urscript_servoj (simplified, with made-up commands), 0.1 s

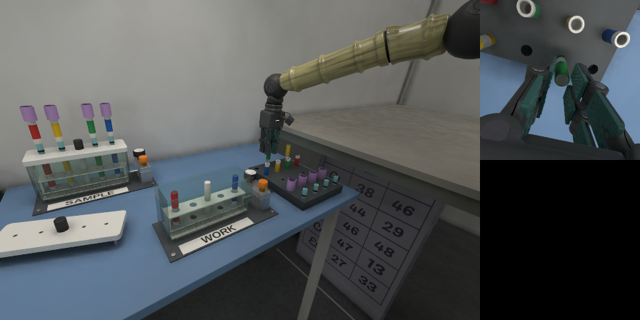R joints 136 28 25 81 -40 -67 17, 856 -333 952, 0 1 -100, -2 100 1, 22. Torso joints 485. Camera 272 218 1244, 74 -53 -40, -56 -83 6
servoj([2.3702, 0.4954, 0.4334, 1.4158, -0.7031, -1.1711, 0.3023])
rq_move(205)
set_torso([0.485])

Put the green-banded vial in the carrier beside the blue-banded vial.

rq_move(232)
